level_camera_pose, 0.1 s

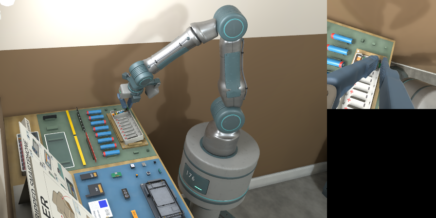R -43 893 1352, -17 88 44, 92 -1 38, 10. Base. Camera 958, 7 55 83, 99 -13 0
R489723588483588544592499538010 B500500500

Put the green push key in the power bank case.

R488723586481588543592501538008
